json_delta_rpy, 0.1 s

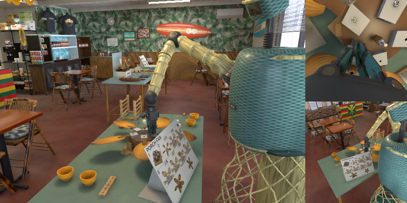R 564 -370 893, 0 1 -100, 27 -96 -1, 9. Base. Camera 752 984 1491, -14 -95 -27, -99 15 -2

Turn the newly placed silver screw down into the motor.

{"arm": {"position": {"x": 0.0, "y": -2.9, "z": 0.0}, "rotation": {"roll": -0.2, "pitch": 0.0, "yaw": -11.3}, "grip": 0.00}}
